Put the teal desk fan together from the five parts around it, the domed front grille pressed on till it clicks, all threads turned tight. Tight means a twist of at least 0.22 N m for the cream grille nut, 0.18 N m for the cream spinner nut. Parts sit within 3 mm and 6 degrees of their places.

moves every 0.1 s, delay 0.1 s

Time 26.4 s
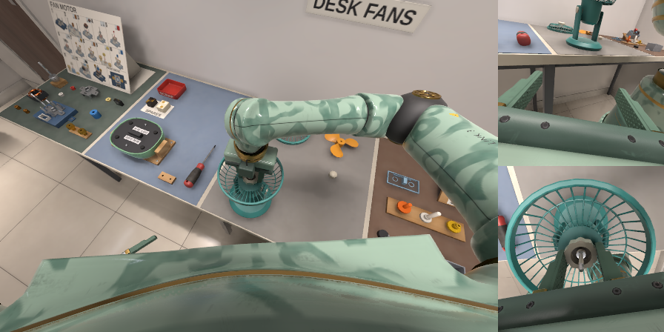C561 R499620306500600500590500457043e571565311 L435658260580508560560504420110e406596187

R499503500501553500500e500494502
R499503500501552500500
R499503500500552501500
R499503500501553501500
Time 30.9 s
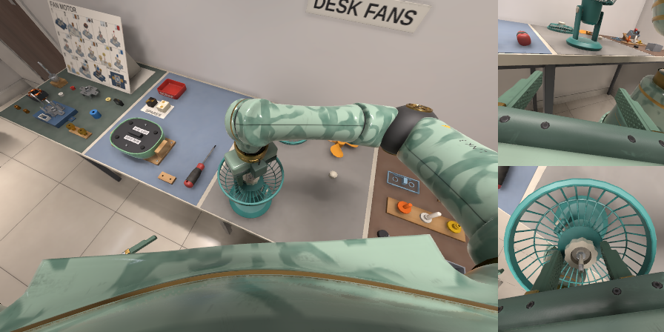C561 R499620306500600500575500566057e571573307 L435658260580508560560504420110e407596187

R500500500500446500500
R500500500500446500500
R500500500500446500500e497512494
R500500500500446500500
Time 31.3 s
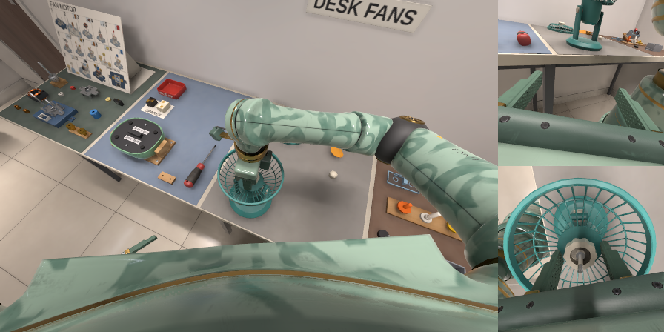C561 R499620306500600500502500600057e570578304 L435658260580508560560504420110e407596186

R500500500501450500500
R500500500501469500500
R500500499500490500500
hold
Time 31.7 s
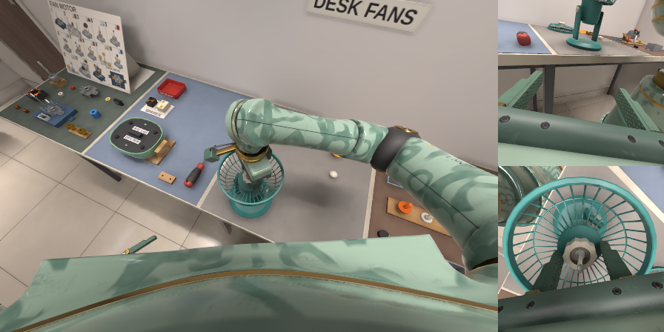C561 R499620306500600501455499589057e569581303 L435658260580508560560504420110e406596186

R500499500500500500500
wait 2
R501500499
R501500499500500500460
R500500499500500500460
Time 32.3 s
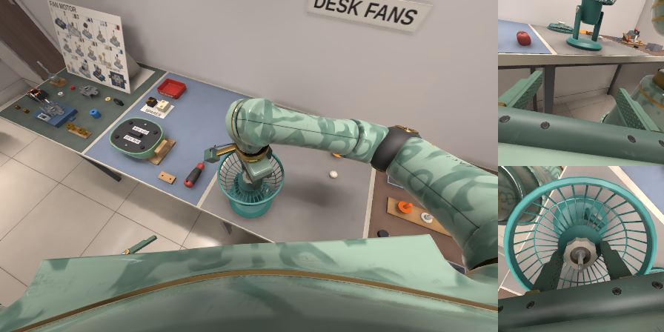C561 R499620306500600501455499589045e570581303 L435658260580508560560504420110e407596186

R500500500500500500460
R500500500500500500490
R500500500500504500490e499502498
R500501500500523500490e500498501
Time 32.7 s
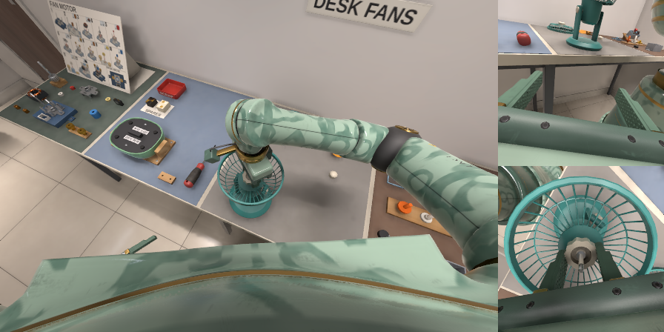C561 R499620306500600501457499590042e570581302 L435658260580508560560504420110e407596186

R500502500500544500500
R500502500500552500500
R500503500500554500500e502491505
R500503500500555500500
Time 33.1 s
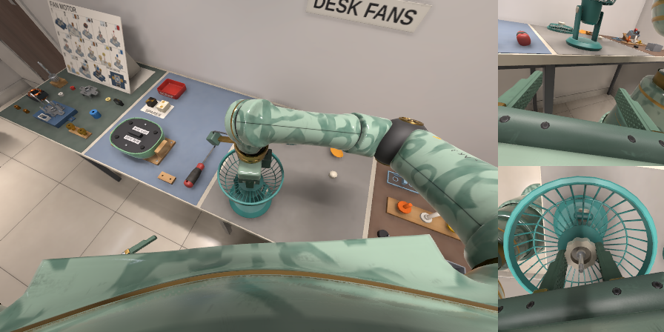C561 R499620306500600501529499596042e570576305 L435658260580508560560504420110e406596187

R500503500500555500500e502492504
R500503500500554501500
R500503500500554501500
R500503500500555500500e501492504
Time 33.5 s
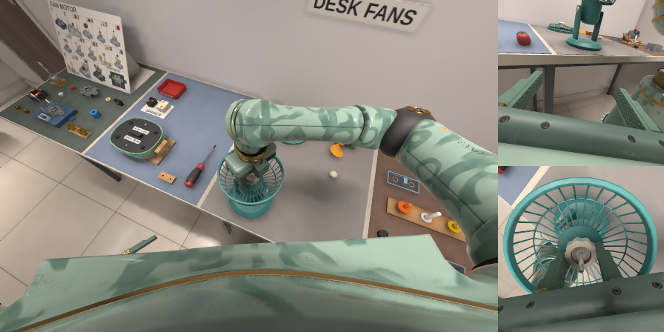C561 R499620306501600500590499543042e571571308 L435658260580508560560504420110e407596187

R500503500500555500500
R500503500500554501500
R500503500501554501500e501493503
R500503500501555500500
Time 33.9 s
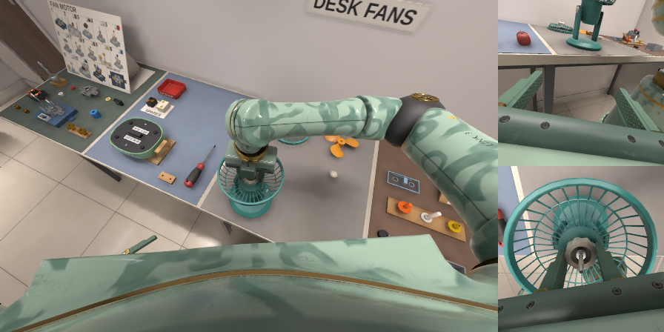C561 R499620306501600500588499453042e571567310 L435658260580508560560504420110e407596186

R500503500500555501500
R500503500501554501500e501494501
R500503500501554500500
R500503500501554500500
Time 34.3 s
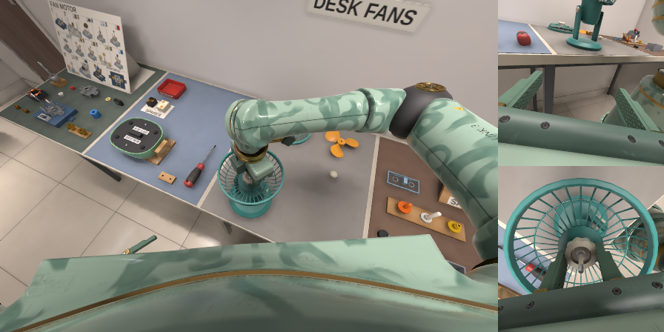C561 R499621306501600500525500403042e571563311 L435658260580508560560504420110e406596187

R500503500501555500500e500494503
R500503500501555500500
R500503500501554500500
R500503500501554500500
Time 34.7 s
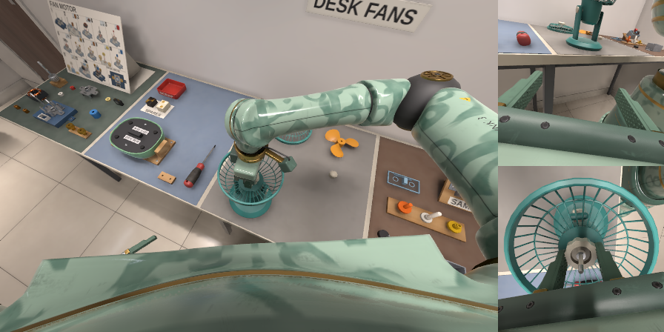C561 R499620306500600500445500416042e570558313 L435658260580508560560504420110e406596186

R500503500501554500500e499494501
R500503499501555500500
R500503499501554500500
R500503499501555500500
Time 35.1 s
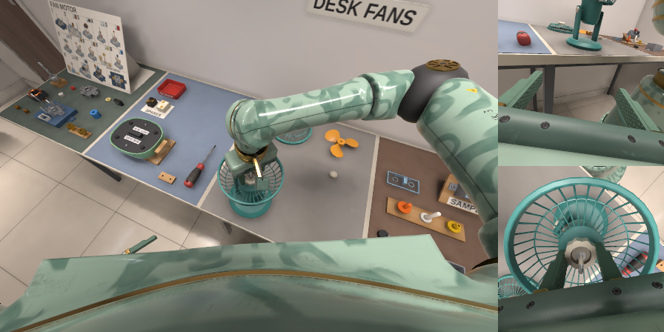C561 R499621306500600500403500474042e570554314 L435658260580508560560504420110e406596187

R500503499501551499500e497494502
R500502499501531499500
R500501499501511499515
R500500499
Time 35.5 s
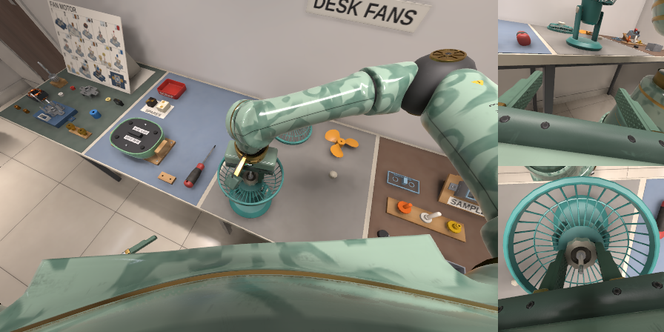C561 R499621306500600500403500523044e570552314 L435658260580508560560504420110e406596186

hold
hold
R500500500500496500500
R500500500500477500500
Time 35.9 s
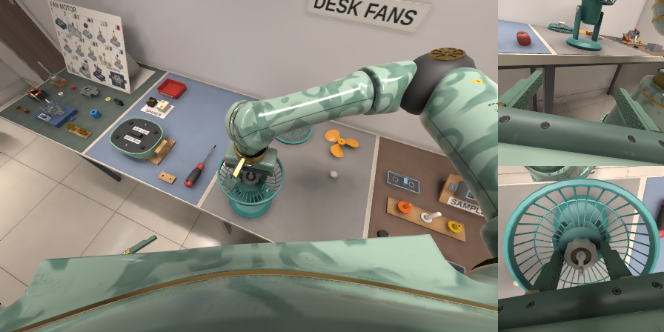C561 R499621305500600501402500520057e569552314 L435658260580508560560504420110e407596186

R500500500500456500500
R500500500500448500500
R501500500500446500500e502512497
R500500500500446500500
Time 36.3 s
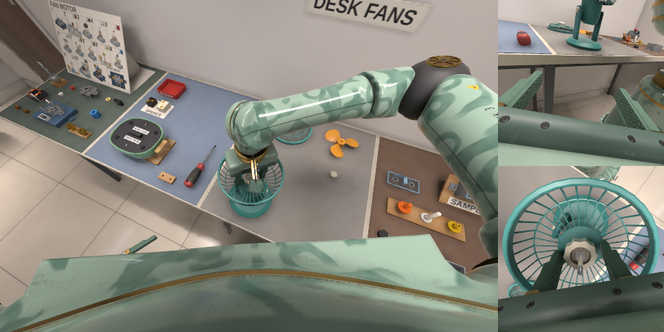C561 R499621305500600501414500449057e570556313 L435658260580508560560504420110e407596186

R500500500500446499500
R500500500500446499500e500510497
R500499500500446500500
R501500500500445500500
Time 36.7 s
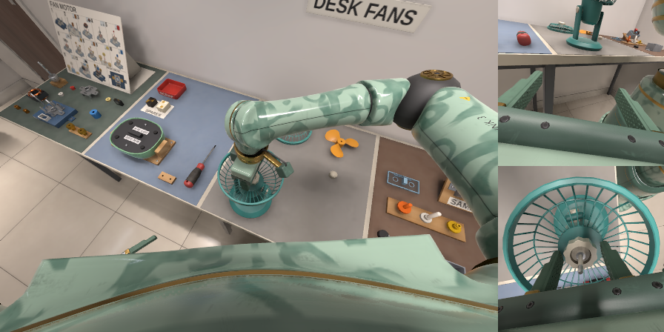C561 R499621306500600500480500402057e571560312 L435658260580508560560504420110e407596187

R500500500500445500500e501511497
R500500500500446500500
R500500500500446500500
R500500499500446499500e499511496
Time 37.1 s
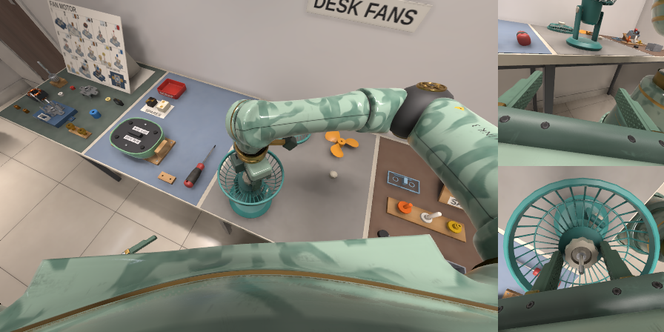C561 R499621306500600500567500426057e571564311 L435658260580508560560504420110e407596186

R500499499501446499500
R500500500500445500500
R500500500500445500500
R500500500500446500500e500513494
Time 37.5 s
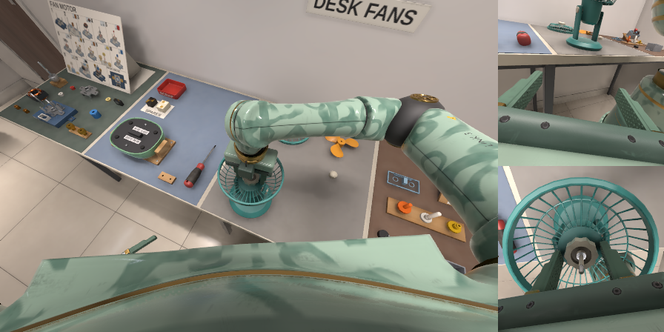C561 R499621306500600500600500490057e571569309 L435658260580508560560504420110e407596186

R500500500500446500500
R500500500500446500500
R500500500500445500500e499512495
R500500500500445500500
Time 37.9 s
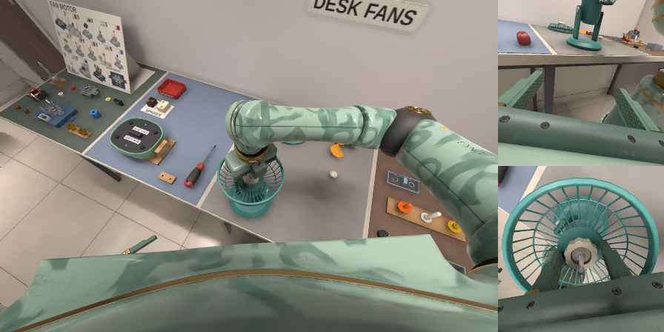C561 R499621306500600500567500575057e571574306 L435658260580508560560504420110e407596186

R500499500500446500500
R501499499500446500500e498512493
R501500499500445500500
R500500500501446500500
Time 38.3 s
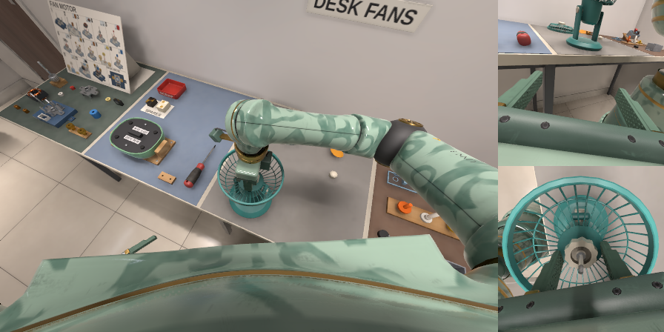C561 R499621305500600500499500600057e570579304 L435658260580508560560504420110e407596186

R500500500501450500500
R500500500500469500500e498508495
hold
hold
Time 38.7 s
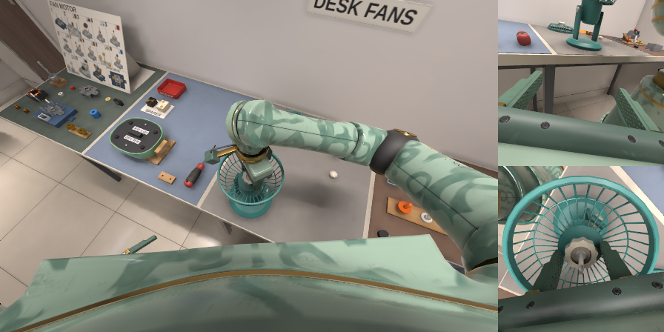C561 R499621306500600500453500588057e569582302 L435658260580508560560504420110e407596186

hold
R500500500500500500500
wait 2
R500500499500500500460
R500500499500500500460
R500500500500500500460
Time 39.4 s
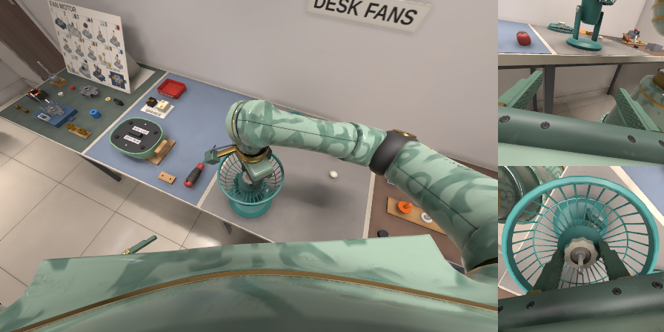C561 R499621305500600500453500588043e569582302 L435658260580508560560504420110e406596186

R500500500500500500490
R500500500500504500490
R500501500500523500490
R500502500500544500500e502492505
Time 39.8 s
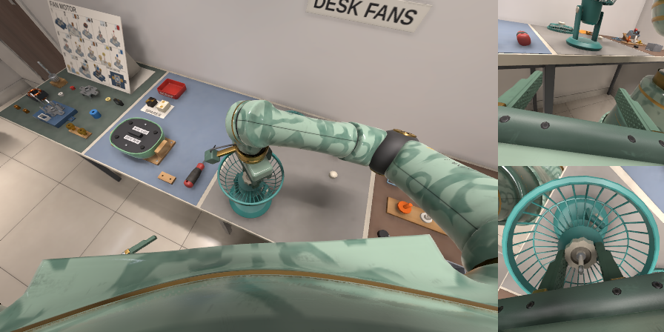C561 R499621306500600500467500594043e570581302 L435658260580508560560504420110e406596186

R500502500500553500500
R500503500500554500500e502491505
R500503499500555500500
R500503499500555500500e502492504
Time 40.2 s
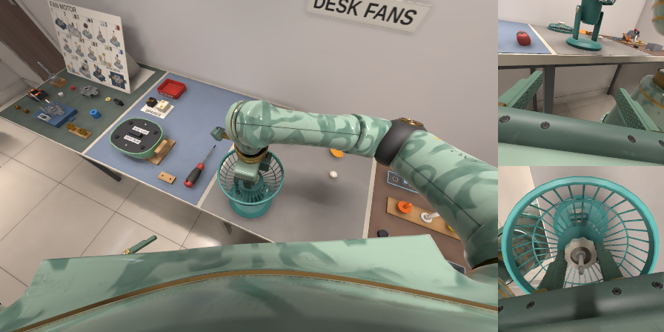C561 R499621306500600501546499589043e570576305 L435658260580508560560504420110e406596187

R500503499500555500500
R500503499500554500500
R500503499500554500500e501494503
R500503499500555500500
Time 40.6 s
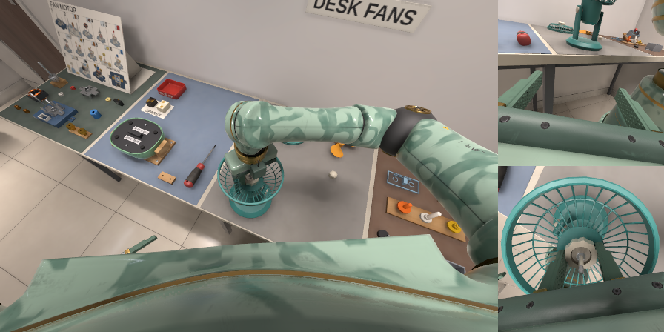C561 R499621306501600500599499515043e571572307 L435658260580508560560504420110e407596187

R500503499500555500500
R500503499500554500500e501493503
R500503499501554500500
R500503499501555500500
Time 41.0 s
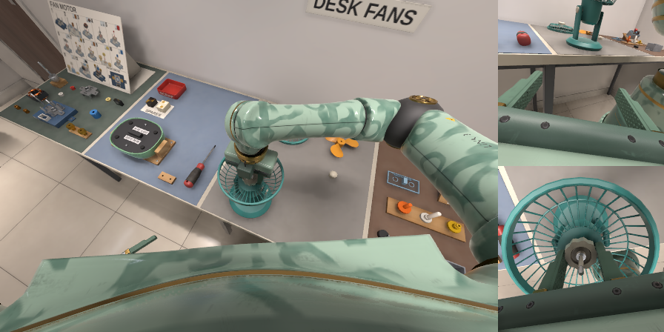C561 R499621306501600500584500445043e571567309 L435658260580508560560504420110e407596187

R500503499500555501500e500495502
R500503499500555501500
R500503499501554501500
R500503499501555501500
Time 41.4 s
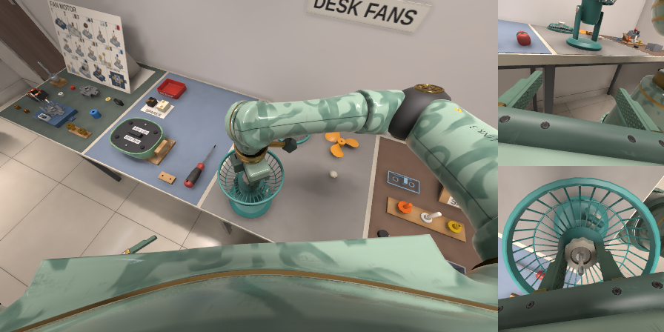C561 R499621306501600500506500400043e571563311 L435658260580508560560504420110e407596186

R500503499500555501500e500494502
R500503499500555500500
R500503499501555500500e499494502
R500503499501555500500
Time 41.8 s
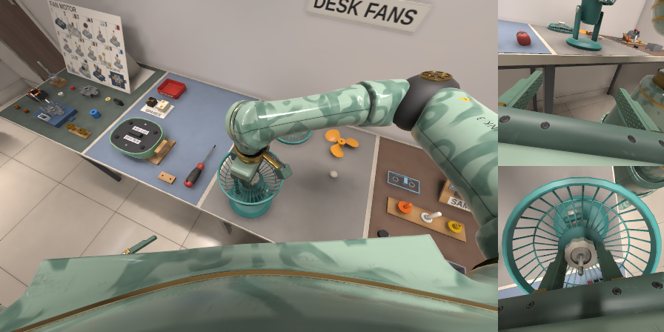C561 R499621306501600500437500422043e570559312 L435658260580508560560504420110e406596186

R500503499501554500500
R500503499501554500500e498494502
R500503499500554500500
R500503499500551500500
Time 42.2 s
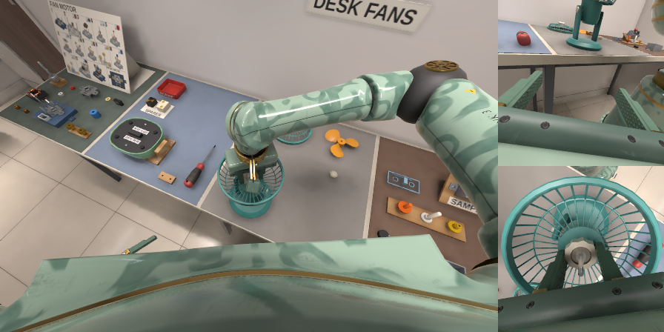C561 R499621306500600500400500494043e570555314 L435658260580508560560504420110e406596186

R500502499500532500500
R500500499500512500514
hold
hold
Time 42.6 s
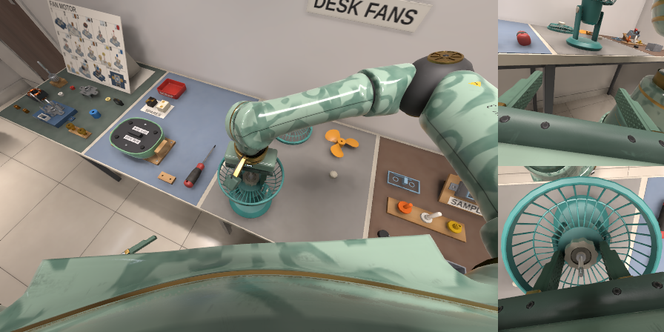C561 R499621305500600500403500522057e569553314 L435658260580508560560504420110e407596186

hold
R500500500500496500500
R500500500500477500500
R500500500500456500500e502510497
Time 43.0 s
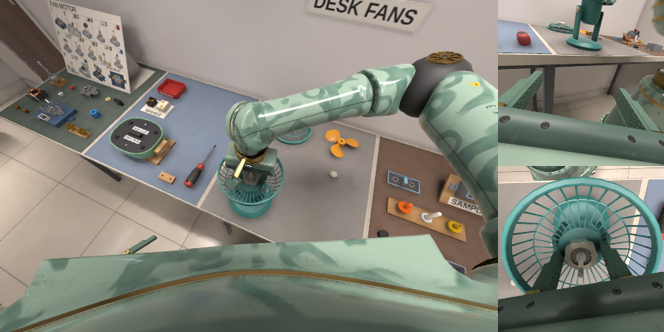C561 R499622305500600500400500507057e570553314 L435658260580508560560504420110e407595186

R500500500500447500500
R500500500500446500500
R500500500500446500500e502511497
R500499500500446500500
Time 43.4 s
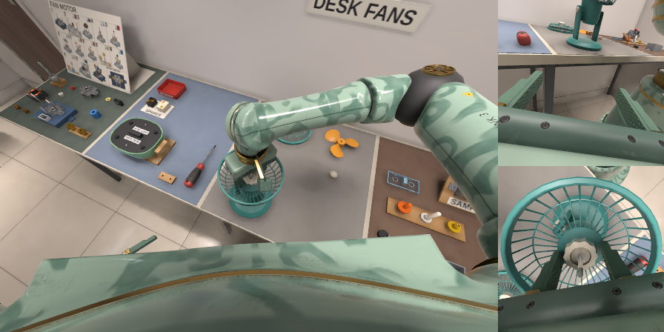C561 R499622306500600500427500432057e571559312 L435658260580508560560504420110e407596187

R500499499500445500500
R500500499500445500500e500511497
R500500500500446499500
R500500500501446499500
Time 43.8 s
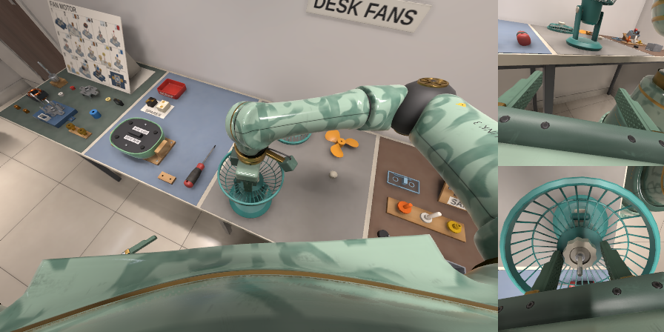C561 R499621305501600500502500400057e571563311 L435658260580508560560504420110e406596186

R500500500500446500500e501511495
R500500500500446500500
R501500500500446500500
R500500500500446500500e500511496
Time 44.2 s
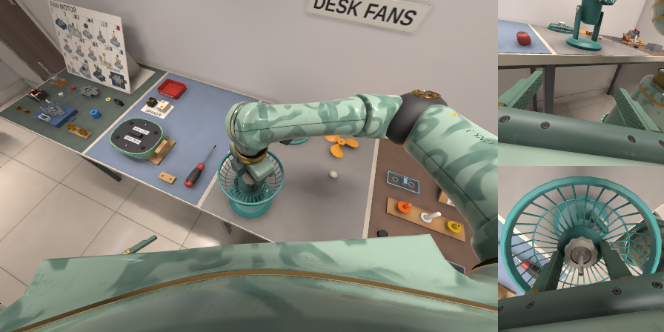C561 R499622306500600500582500442057e571567309 L435658260580508560560504420110e407596187

R500500500500446500500
R500500500500446500500
R500500499500445500500e499511495
R500500499500446500500
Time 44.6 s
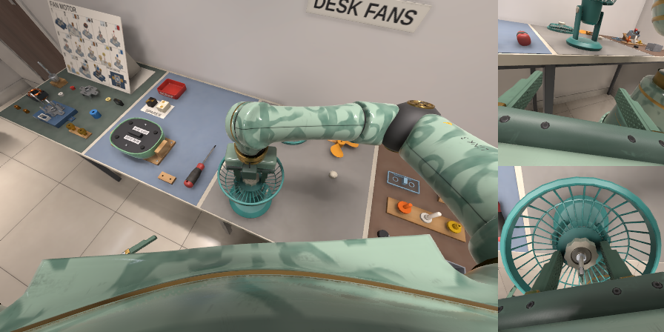C561 R499622305500600500599500512057e571572307 L435658260580508560560504420110e407596186

R500500500500446500500
R500499500500445500500e499512494
R500500500501446500500
R500500500501446500500
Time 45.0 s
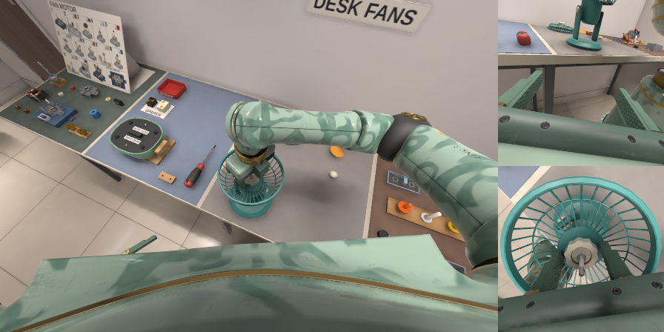C561 R499622305500600501549499587057e570577305 L435658260580508560560504420110e407596186

R501500500500446500500e498511494
R501500500500446499500
R500500500500446500500e497512492
R500499500500450500500
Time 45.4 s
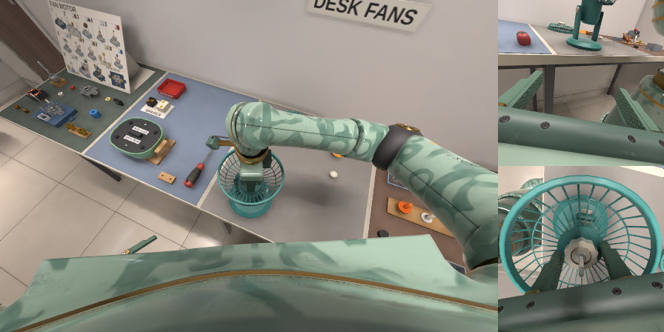C561 R499622306500600500479500598057e570581302 L435658260580508560560504420110e407596186

R500500499500469500500
R500500499500489500500
R500500500
hold
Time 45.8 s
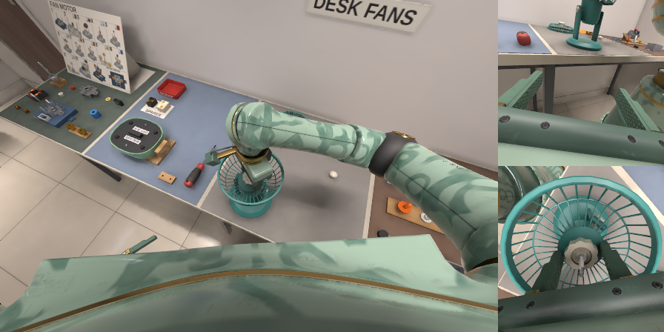C561 R499622305500600500453500588057e569583301 L435658260580508560560504420110e407596187

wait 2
R500499500500500500460
R500499500500500500460
R500500500500500500460
R500500500500500500490
